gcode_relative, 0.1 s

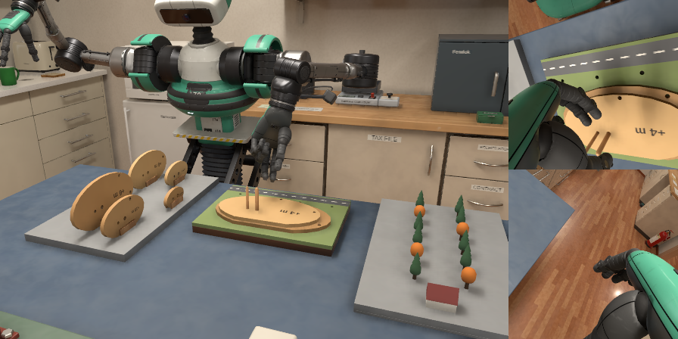R 431 -392 323, 0 -1 -100, 100 0 0, 96, tips 15 -12 123, 21 106 124, 4 106 125, -13 107 122, -28 104 102. L 515 386 115, 73 13 -68, 53 52 67, 42, tips 15 -19 125, 24 -76 125, 6 -75 126, -10 -40 66, -21 -39 60. Base. Camera 1371 673 453, -87 -34 -35, -36 93 -2

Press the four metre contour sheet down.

T2 G91 G1 X5.8 Y-3.4 Z1.9 A-3.6 B3.8 C5.2 S41.9
